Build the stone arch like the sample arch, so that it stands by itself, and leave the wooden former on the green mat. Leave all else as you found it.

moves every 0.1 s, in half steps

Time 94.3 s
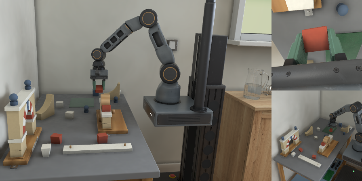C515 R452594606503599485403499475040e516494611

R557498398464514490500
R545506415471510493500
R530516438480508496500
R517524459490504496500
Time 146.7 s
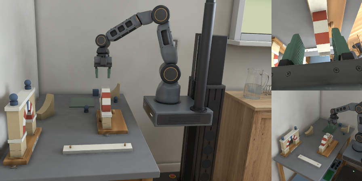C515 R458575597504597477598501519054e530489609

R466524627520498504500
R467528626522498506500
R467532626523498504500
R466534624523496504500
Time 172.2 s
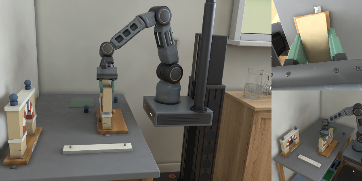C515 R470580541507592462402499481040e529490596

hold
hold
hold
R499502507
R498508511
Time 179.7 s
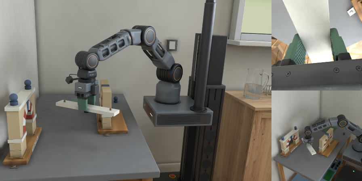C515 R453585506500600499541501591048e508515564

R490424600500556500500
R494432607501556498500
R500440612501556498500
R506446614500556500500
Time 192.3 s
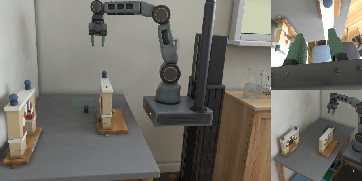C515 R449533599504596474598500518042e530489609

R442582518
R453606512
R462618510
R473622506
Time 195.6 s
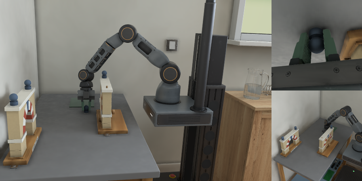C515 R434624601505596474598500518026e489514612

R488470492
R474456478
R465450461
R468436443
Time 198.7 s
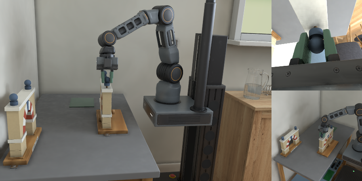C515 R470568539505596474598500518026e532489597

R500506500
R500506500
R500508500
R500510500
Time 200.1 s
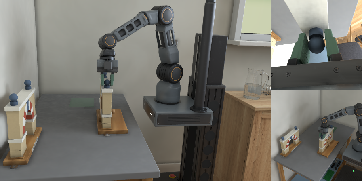C515 R470571539504596473598501518035e532489596

hold
hold
R500486503
R499464507501500498500
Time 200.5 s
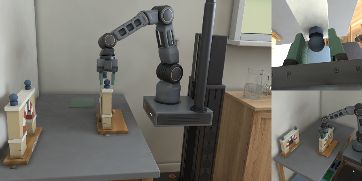C515 R470569539504596473598501518042e532489597

R498448509
R499448507
R499462504
hold
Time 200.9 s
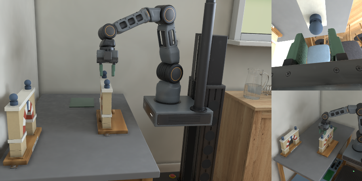C515 R470560541505596474598500518042e535488599

R499496502
hold
hold
B496500500
B483500500
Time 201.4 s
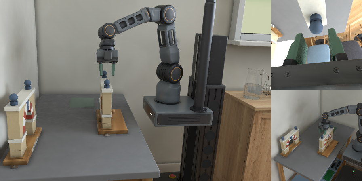C515 R470560541505596474598500518042e535488599

B467500501
B454500504
B451499506
B456499506
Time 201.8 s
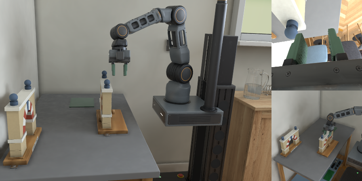C515 R486560544505596474598500517042e552488602

B470499504
hold
R496502499
hold
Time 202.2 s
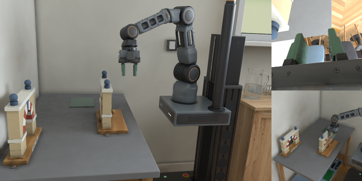C515 R495560544505596474598500518042e559488603

hold
hold
hold
hold
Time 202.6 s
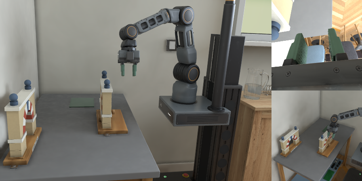C515 R494560544505596474598500518042e559488603

hold
hold
R503516508504488498496 B500500500
R505532518510474498500
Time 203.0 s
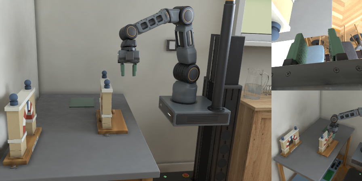C515 R495561545506597475598500521042e559488603

R505546525517462496500
R506548527520454496500
R505550528522450496500
R503548527524448497500
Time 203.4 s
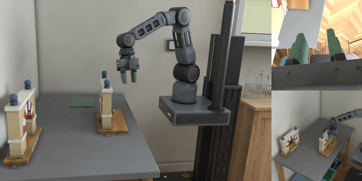C515 R496571551514599491586492550038e553490599

R500546527524448500500
R499544526524448503500
R499542526524448503500
R497542524524448505500
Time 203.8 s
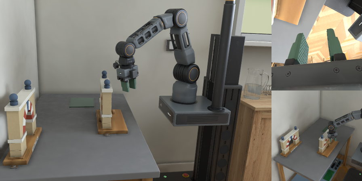C515 R496580556512598514562481576038e549492594

R496542523525448508500
R494540522523448510500
R492540522522450511500
R489542522522450514500
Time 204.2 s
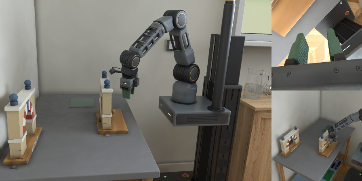C515 R494589561497594533532470590038e548494590

R487544521521450516500
R486546519522448517500
R480548520520450520500
R479550518517450520500
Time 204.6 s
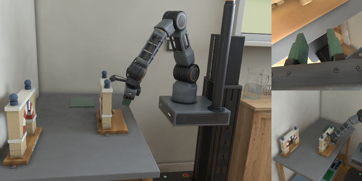C515 R491599565472587541503458591038e547496587

R474550515513456519500
R471546512510464516500
R467538511506478511500
R468530512
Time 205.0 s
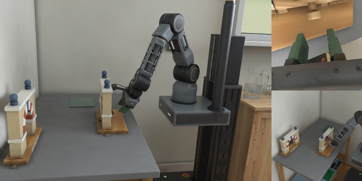C515 R485608568452579538485450585038e543499583

R478518507
hold
hold
hold
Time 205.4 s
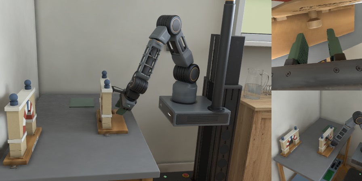C515 R482611569452579538485450585038e540501582

R487508502
R476516506
R472520508
R476518509
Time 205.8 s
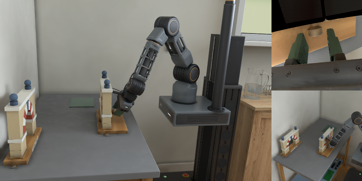C515 R479613570452579538485450585038e537503581

R482512505
R487508502500500500462
R493506502
hold
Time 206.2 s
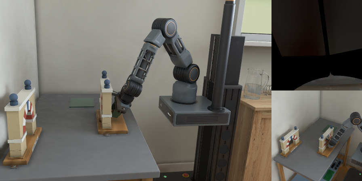C515 R476615571452579538485450585038e534505581

R500502500
hold
hold
hold
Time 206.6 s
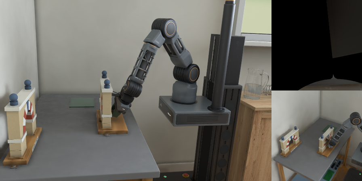C515 R476616571452579538485450585025e534505580

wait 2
R504502501
R507502501
R513504503
R516504503
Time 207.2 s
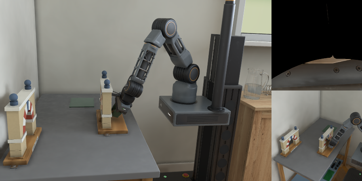C515 R477616571452579538485450585025e535505580

R520504504
R523502504
R529500507
R532500506
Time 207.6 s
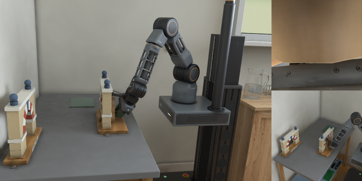C515 R482617572452579538485450585025e537504580

R532500506
R532500506
R532500506
R529500507
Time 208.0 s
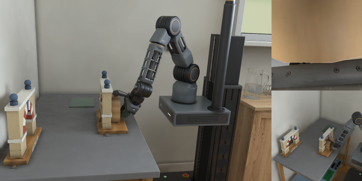C515 R489617573452579538485450585025e540502580

R524500505
R520500504
R519500503
R516500503
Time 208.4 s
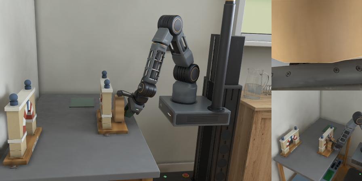C515 R493617574452579538485450585025e542501580

R513500503
R509500502
R507500501
R503500500500500500513
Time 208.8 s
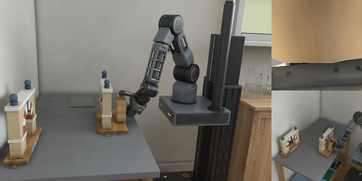C515 R495617574452579538485450585025e543500580

hold
hold
hold
hold
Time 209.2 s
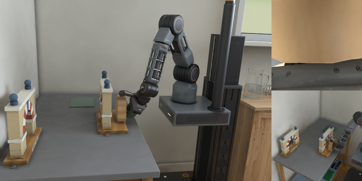C515 R495617574452579538485450585038e543500580

hold
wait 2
R511478494498496499500
R522452487497490495532
R535436491495476488500
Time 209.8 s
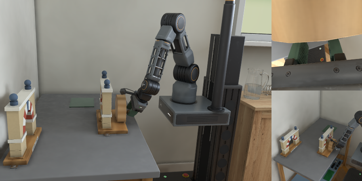C515 R497612573452580535482451585038e547497584

R540438503493462481500
R537444506493458478500
R532450506496460478500
R526456504497464479500
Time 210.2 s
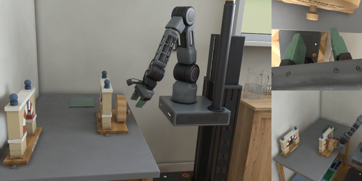C515 R505600573456588519452460578054e561488600

R522460506499468480500
R519464506500470482500
R516464503503468481500
R516462503503466481500
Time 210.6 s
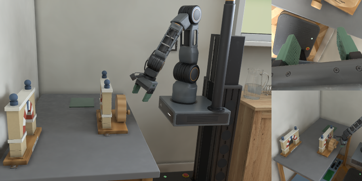C515 R509592574465593509431468565070e571486610

R514458502504464480500
R506452502507460477500
R493450499510456477500
R471460493514454475500
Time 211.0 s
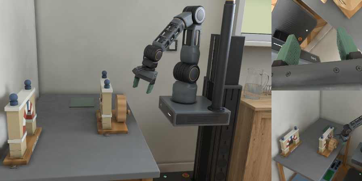C515 R511584575477597505414477545070e577486615

R451476486518450473500
R434496482522448474500
R429512481523448477500
R431524482522454484500
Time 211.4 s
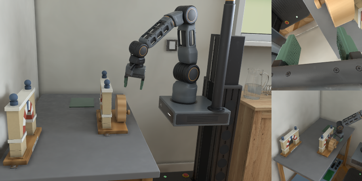C515 R500580572492599513401490509070e562488604

R436530482520462489500
R449532485515472492500
R464530493508482497500
R483518498504492501500
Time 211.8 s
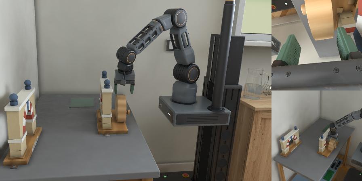C515 R487587568496597524402500482070e548492596

R494506500502498501500
hold
hold
R499518504
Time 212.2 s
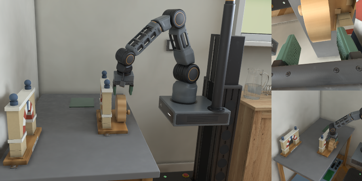C515 R487587568495597525402500481070e547493595

R495536509
R492548512
R492546512
R495542512
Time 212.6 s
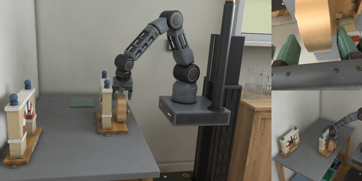C515 R486595570495597525402500481070e543495593

R495536509
R496526507
R498518506500500500460
R497510503500500500460
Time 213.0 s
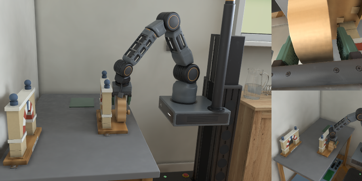C515 R485602572495597525402500482070e540497592

R499506502500500500460
hold
R500500500500500500460
R500500500500500500460
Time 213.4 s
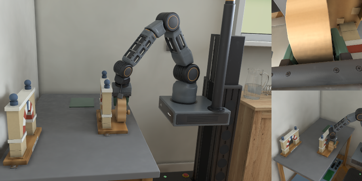C515 R484603572495597525402500482046e539497592

R500500500500500500460
R500500500500500500490
R500500500500500500490
R500500500500500500490
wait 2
R503490508
R506480524
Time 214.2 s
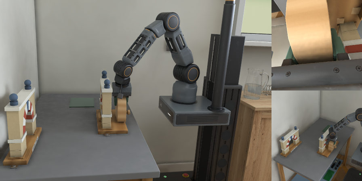C515 R485602573495597525402500482044e540497592

R506474548
R505474571
R502474592
R500472603
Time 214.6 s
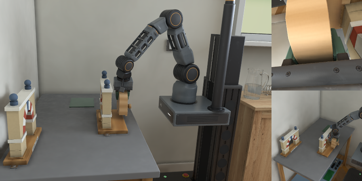C515 R486597586495597525402500482044e545493600

R496474611
R493476611
R486478613
R479480612
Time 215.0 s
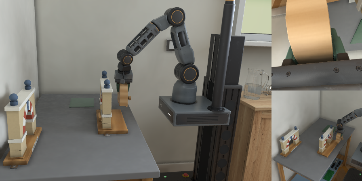C515 R484593609495597524402500482044e550490608

R468484610
R459488605
R447492600
R435498592
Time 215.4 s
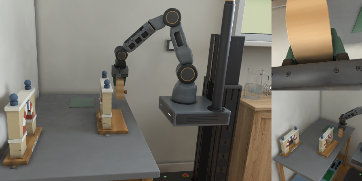C515 R476590631495597525402500482044e546491615

R419504581
R407510567
R398514549
R393518537
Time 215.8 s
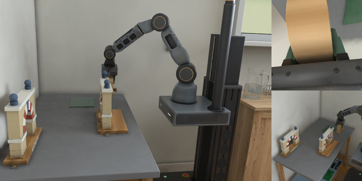C515 R458592646496597525402500482044e531499621

R390522523
R389524512
R388524500
R395524493
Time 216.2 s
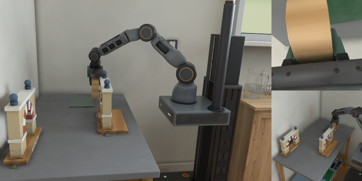C515 R436597649496597525402500482044e514515624

R409522489
R424518487
R448518489
R470520492
